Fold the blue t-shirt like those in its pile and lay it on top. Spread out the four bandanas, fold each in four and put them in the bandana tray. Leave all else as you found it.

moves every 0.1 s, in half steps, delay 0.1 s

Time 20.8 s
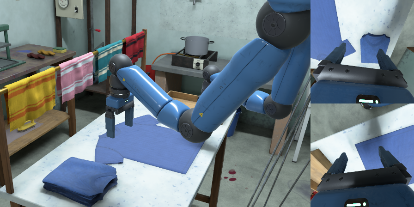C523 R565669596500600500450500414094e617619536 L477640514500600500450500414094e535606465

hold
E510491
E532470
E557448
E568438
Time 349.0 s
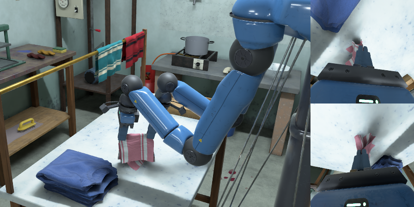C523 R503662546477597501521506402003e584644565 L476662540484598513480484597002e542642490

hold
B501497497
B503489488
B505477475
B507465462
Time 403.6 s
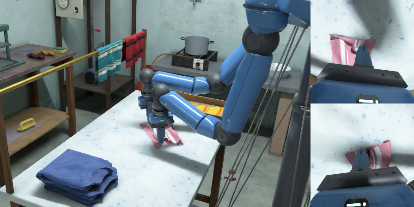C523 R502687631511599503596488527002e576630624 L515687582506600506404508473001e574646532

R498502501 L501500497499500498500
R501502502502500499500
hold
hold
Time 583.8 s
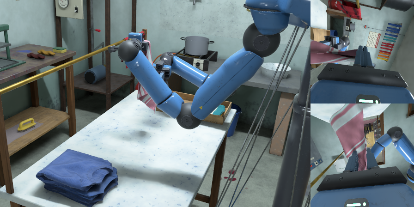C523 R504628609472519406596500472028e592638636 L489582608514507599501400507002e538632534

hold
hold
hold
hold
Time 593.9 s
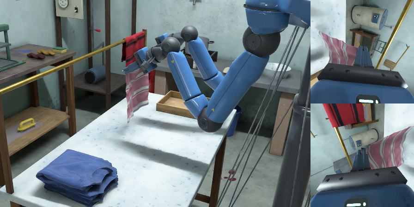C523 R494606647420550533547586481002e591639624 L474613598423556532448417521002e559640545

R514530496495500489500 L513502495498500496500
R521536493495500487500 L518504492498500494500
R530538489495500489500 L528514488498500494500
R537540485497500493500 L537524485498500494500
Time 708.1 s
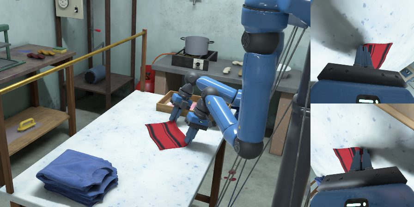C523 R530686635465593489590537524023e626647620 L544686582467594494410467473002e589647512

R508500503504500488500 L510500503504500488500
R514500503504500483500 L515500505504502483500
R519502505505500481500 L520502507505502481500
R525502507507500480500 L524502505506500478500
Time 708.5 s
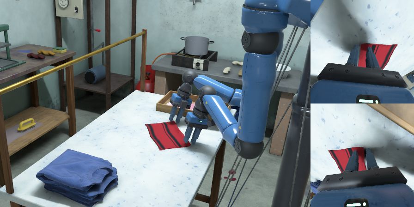C523 R533687636477597492594525525026e622647621 L547687583479598498406479473026e589647513

R527500508506500478500 L526500506506500478500
R526498506504498479500 L526500506505502481500
R515500505504498488500 L517500504504500488500
hold
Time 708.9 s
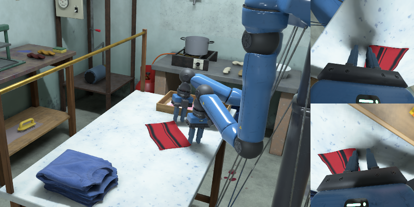C523 R538687637490599495596511527026e620647622 L552687585491600501404492473026e589647513

hold
R502498499
hold
R500498500500502500504 L500498500500502500505
R504490500497504499500 L500490500501504502500
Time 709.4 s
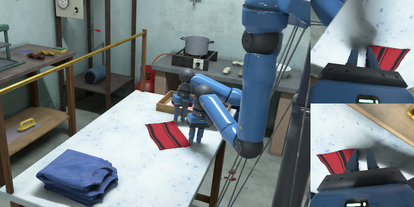C523 R538687637490599496596511526026e619647622 L552687585492600502404493473026e590647513

R510482503495504498511 L497480499503504503512
R510478503496508500500 L495478498504508505500
R508476499496516500506 L490478497504514505508
R505480491496522502500 L484480498502522504500
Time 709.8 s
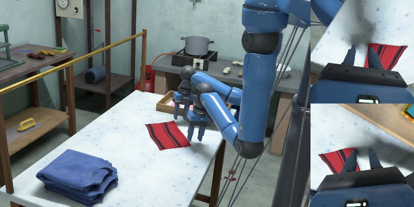C523 R539684638490599493597511522037e619647622 L552683584490599504403492477038e590647512

R499484487497526503505 L476482499501526502504
R496488480496530502500 L467486498499530503500
R495490476496532502504 L462488498499532503504
R492494475499534503500 L460492501499534503500
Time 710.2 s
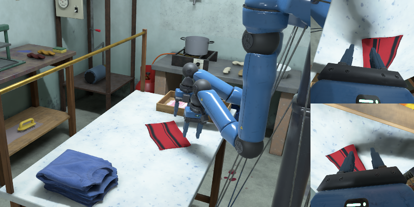C523 R539679634487599493599513499052e621647621 L546679584489599507401489500052e589647515

R491494473499534503503 L460494503497534503503
R491496473498534501500 L461496505497532503500
R495498476498532501503 L463496509498532501504
R496500480497530499500 L466498512498532501500
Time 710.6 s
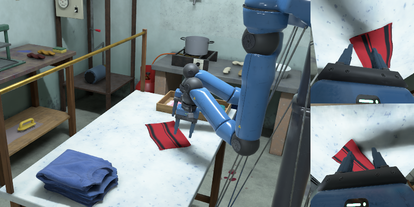C523 R538678629485599495596514476055e621647621 L538678585490599508403488522055e587647519

R499500481496530500504 L469498513498532501503
R499500481495532498500 L469500513498530501500
R501502482495532498500 L467502514498530501503
R501502482495530498500 L467502514497532499500
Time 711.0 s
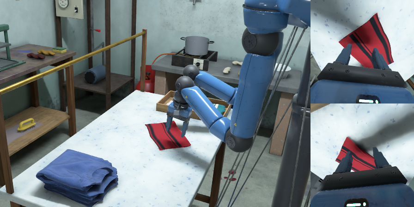C523 R537679624485599497587512453062e621647620 L530678587492599509412489545062e583647524

R502502484494530496505 L469502513497532499500
R499502483496530495500 L469502515497532499500
R501504482497530497500 L469502515497530497503
R503504481497530497500 L470504512497530497500
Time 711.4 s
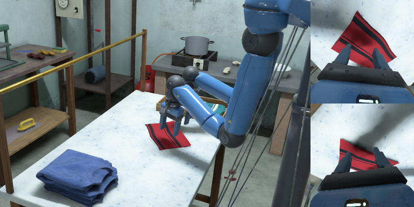C523 R537679620486599497574508433067e621647620 L523679591495600509426491566065e577646530

R502504480497530497500 L470504512497532497500
R502504478497530497500 L473504513498530496500
R501504476498530494503 L475506517498530496500
R503506475498530494500 L477508518497530497500
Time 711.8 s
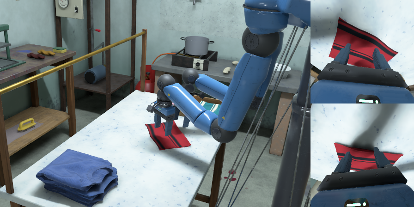C523 R538680615488599497554504416067e620647619 L516680594501600507446495584068e569644537

R503508475498530494500 L480508519497530497503
R504508477500528494500 L482508518496528495500
R502506480500522494500 L483508518496524495500
R502506484498516494500 L488506513498518496500
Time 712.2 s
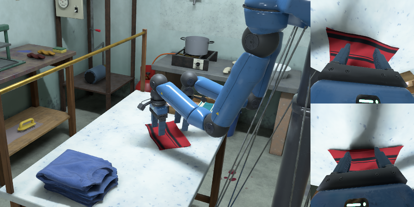C523 R538682610492600499536502407070e619647619 L512682598505600504464498593071e564642541

R502504488498512496500 L495504509499512498500
L497500503
hold
hold
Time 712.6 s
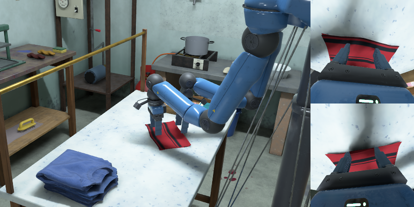C523 R539683608495600499527500404070e618647619 L510683600507600502473500596071e562641544

hold
R497502499 L500502500
R496504500 L500504500501500497497
R494506500 L500508500
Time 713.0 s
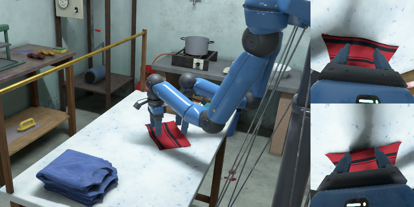C523 R538683608495600499527500404070e618647619 L510683600507600502473500596071e562641544

R491508499500500500497 L498510501501500497500
R489512500500500500497 L498512501501500497500
R491514499 L498512501501500497500
R494514500 L500514500
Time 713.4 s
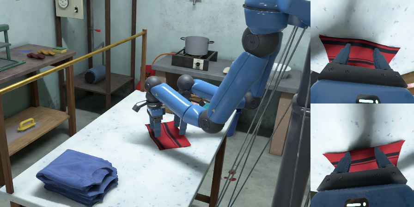C523 R536686608495600499527500404070e616647618 L509686600509600503473500596068e561640544

R497514499 L502514499
R500514500 L503514501
R500512500 L501512502
R500510500 L500510500
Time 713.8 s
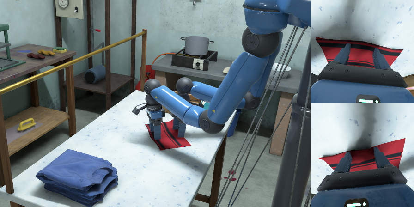C523 R536689608495600499527500404067e616647618 L510689600510599503473500596068e561641544

R500508500 L500506500
hold
L500508500
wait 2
R500508500500500500496 L500506500499500498495
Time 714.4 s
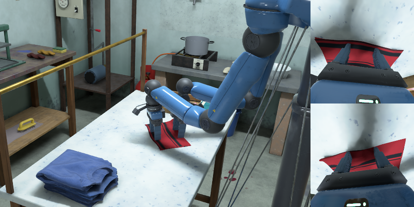C523 R536689608495600499527500404067e616647618 L510689600509600503473500596068e561640544

hold
hold
hold
hold
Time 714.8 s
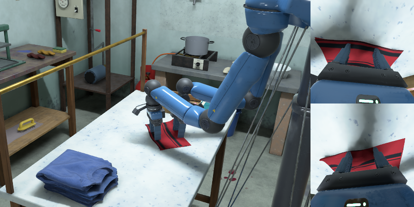C523 R536689608495600498527500404063e616647618 L510689600510599503473500596064e561640544

hold
R501508502500500500496 L499508498500500500496
hold
hold
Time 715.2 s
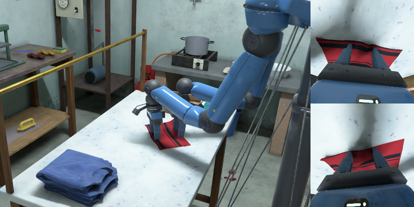C523 R536689608494600498527500404060e616647618 L509689600509600503473500596059e561640544

hold
R501508502499500498496 L500506500499500498496
hold
hold
R500508500500500500500
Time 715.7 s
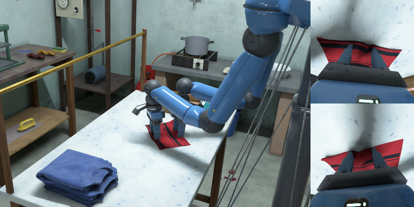C523 R536689608495600498527500404056e616647618 L509689600510600503473500596055e561640544

R500508500500500500496 L499508498500500500496
hold
hold
hold
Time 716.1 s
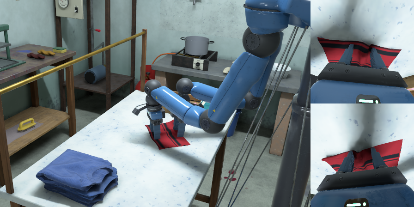C523 R536689608495600498527500404052e616647618 L509689600509600503473500596051e561641544

R501508502500500500495 L500506500499500498496
hold
hold
hold
R500508500500500500496 L500508500500500500496
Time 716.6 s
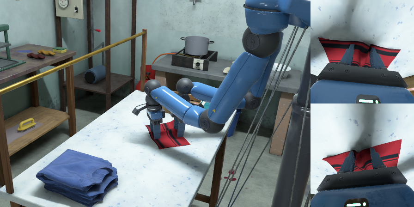C523 R536689608494600498527500404047e616647618 L509689600510600503473500596047e561640544

hold
hold
hold
R501508502499500498496 L499506498501500497496
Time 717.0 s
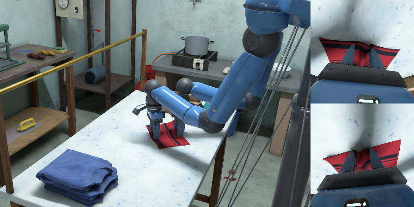C523 R536689608494600498527500404044e616647618 L509689600509600503473500596044e561640544

hold
hold
L500508500
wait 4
R501508502500500500495 L500508500500500500495
hold
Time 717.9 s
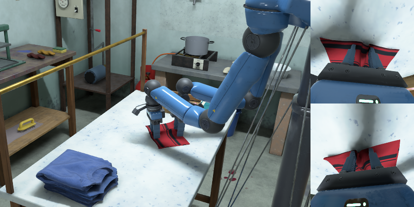C523 R536689608495600498527500404040e616647618 L509689600510599503473500596040e561640544

hold
hold
hold
hold
R500508500500500500495 L500508500499500498495
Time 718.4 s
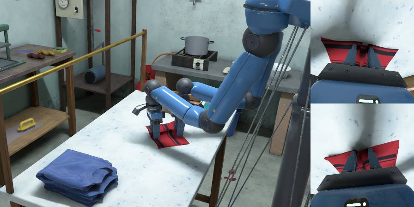C523 R536689608495600498527500404035e616647618 L509689600509600503473500596035e561640544

hold
hold
hold
R501508502501500497496 L500508500500500500496
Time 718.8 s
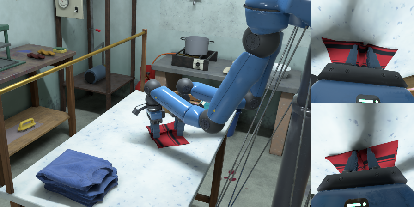C523 R536689608494600498527500404030e616647618 L509689600510599503473500596030e561640544

hold
R501508502500500500500
hold
R501508502500500500494 L499506498499500498495
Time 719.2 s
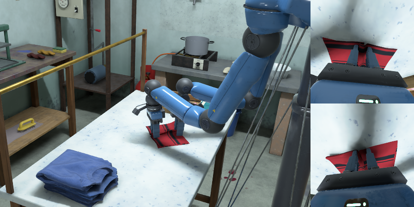C523 R536689608495600498527500404027e616647618 L509689600509600503473500596026e561640544

hold
L500508500
hold
R501508502502500499495 L500508500500500500495
hold
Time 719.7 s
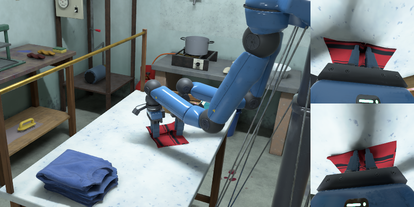C523 R536689608495600498527500404022e616647618 L509689600510600503473500596022e561640544

hold
hold
R501508502500500500495 L499506498499500498495
hold
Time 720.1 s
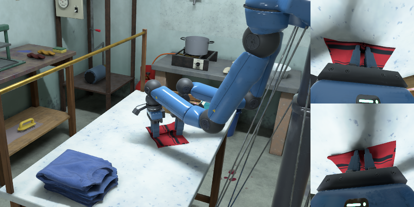C523 R536689608494600499527500404014e616647618 L509689600509600503473500596013e561640544

hold
hold
R501508502501500497495 L500508500500500500496
hold
hold
